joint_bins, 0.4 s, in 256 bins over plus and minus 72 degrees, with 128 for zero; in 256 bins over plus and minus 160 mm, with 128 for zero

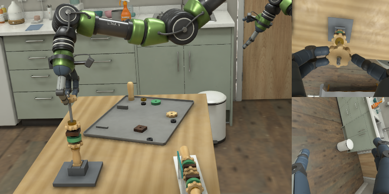R joints 6 -15 135 19 -97 30, 496 -230 240, 83 -12 -54, 38 -58 72, 126, tips 0 -75 146, 12 74 147, -12 74 147. L joints 64 49 57 -37 -90 -115, 316 855 255, 0 0 -100, -70 71 0, 39, tips 0 28 129, 12 -27 130, -12 -27 130. Torso joints 753. Base. Camera -695 1393 675, 72 -59 -35, -65 -76 -6

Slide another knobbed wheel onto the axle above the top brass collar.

128 128 128 128 128 128 255 128 128 128 128 128 128 128 128 128 128 126 118 128 137 135 48 128 130 129 128 128 128 128 127 128 128 128 128 128
